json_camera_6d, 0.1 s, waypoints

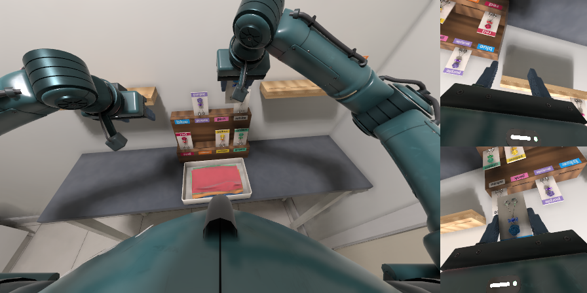R 42 -175 424, -6 8 100, -100 7 -7, 55. L -229 -82 412, -6 4 100, -100 8 -6, 63. Base. Head 0 48. Camera 542, 0 -67 -74
{"right": {"position": [0.042, -0.175, 0.424], "rotation": [0.073, 0.995, -0.071, -0.995, 0.068, -0.070], "gripper": 0.055}, "left": {"position": [-0.229, -0.082, 0.412], "rotation": [0.080, 0.996, -0.038, -0.995, 0.078, -0.059], "gripper": 0.063}, "base": [0.000, 0.000, 0.000], "head": [0.000, 0.836]}

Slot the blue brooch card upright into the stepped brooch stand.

{"right": {"position": [0.026, -0.173, 0.424], "rotation": [0.068, 0.997, -0.019, -0.995, 0.067, -0.069], "gripper": 0.052}, "left": {"position": [-0.247, -0.087, 0.405], "rotation": [0.091, 0.993, -0.078, -0.994, 0.087, -0.059], "gripper": 0.063}, "base": [0.000, 0.000, 0.000], "head": [-0.001, 0.833]}
